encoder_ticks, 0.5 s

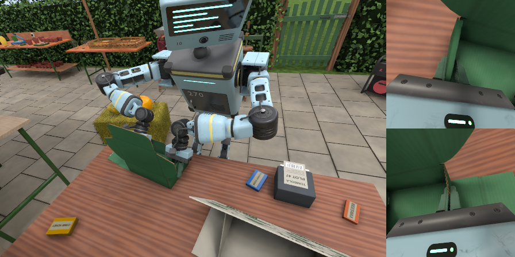R joints 120 48 -111 125 -149 71 -85, 544 -199 48, 70 -1 -71, -1 -100 0, 2. L joints 115 20 -98 103 57 -78 84, 543 29 29, 43 -4 -90, -8 -100 1, 20. Torso joints 369. Base. Camera 941 347 657, -70 -37 -62, -41 91 -9
3418,2592,784,3475,351,2855,1086,2,3351,2270,931,3215,2699,1166,3009,20,369,0,0,2048

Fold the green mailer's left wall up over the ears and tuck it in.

3415,2592,783,3468,359,2847,1082,0,3349,2269,924,3217,2683,1167,3012,9,368,0,0,2048
